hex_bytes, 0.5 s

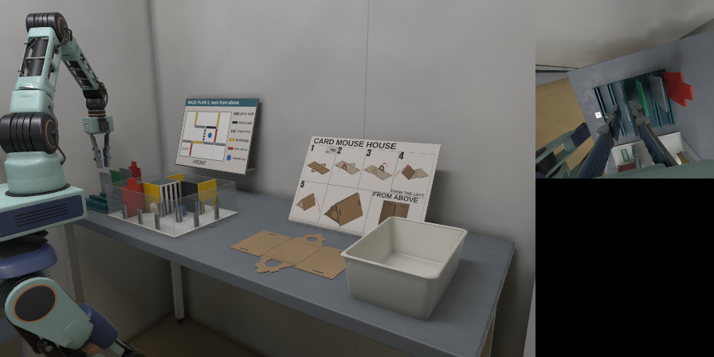R -666 269 1496, 0 100 0, 61 0 79, 19. Base. Camera 427, -1 23 97, 100 2 0

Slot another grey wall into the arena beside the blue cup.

7FC8029A17F58097FFDCB800800800
